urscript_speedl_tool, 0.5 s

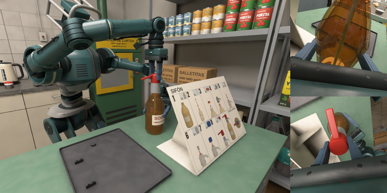R 47 108 658, 1 100 0, -52 1 85, 42. L 47 284 654, -40 25 -88, -91 1 41, 92. Base. Camera 382, 0 29 96, 100 -1 0

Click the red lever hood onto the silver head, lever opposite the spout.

speedl(in_tool([0.000, 0.000, 0.014, -0.01, 0.01, 0.00]), a=5) # right
rq_move(94) # right
speedl(in_tool([0.000, 0.001, 0.001, 0.00, -0.01, 0.00]), a=5) # left
rq_move(0) # left
set_base([0.000, 0.000, 0.000])
